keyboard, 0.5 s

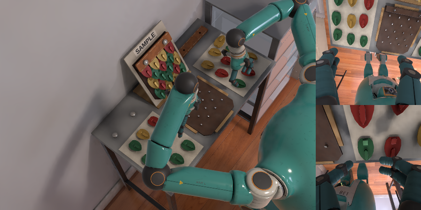R 221 1480 885, 18 97 -15, 63 0 78, 54, tips 0 -42 142, 12 29 132, -12 29 132. L -8 1319 637, 0 100 0, 54 0 84, 126, tips 0 75 145, 12 -74 147, -12 -74 147. Base. Camera 1546, -8 88 46, 100 9 0

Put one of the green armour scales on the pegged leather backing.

R> f23 x28 thumb 0 14 -8 index 0 -9 0 middle 0 -9 0
